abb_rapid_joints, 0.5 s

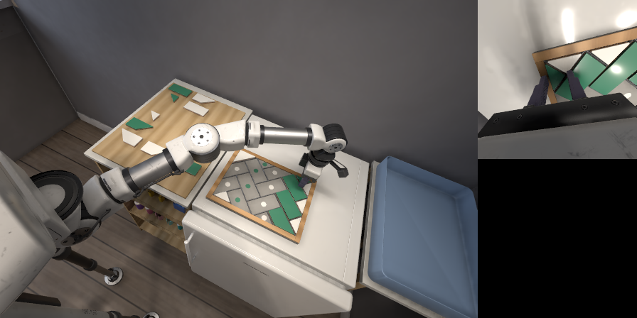R joints 11 105 100 40 72 95 -156, 830 -352 883, -1 0 -100, -96 -27 1, 37. Torso joints 504. Base. Camera 302 -382 1537, 52 31 -80, 65 -75 13
MoveAbsJ [10.6,104.5,100.5,40.4,72.4,94.9,-155.8], vmax, fine, tool0;
g_MoveTo 37.5;
Set_torso [504.3];
Set_base [0.0,0.0,0.0];

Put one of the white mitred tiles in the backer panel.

MoveAbsJ [7.4,107.9,98.8,44.5,70.9,97.2,-157.1], vmax, fine, tool0;
g_MoveTo 58.4;
